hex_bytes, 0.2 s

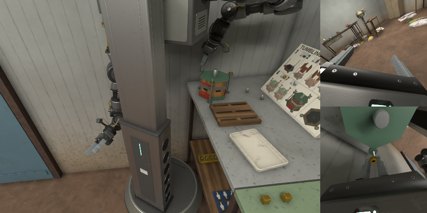R 232 403 1006, -29 94 18, -53 0 -85, 20. L -369 675 606, -49 14 -86, -62 63 46, 110. Base. Camera 1422, -3 57 82, 100 5 0

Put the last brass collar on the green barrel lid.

80180980D800800800FFF800800800800800800000800800800
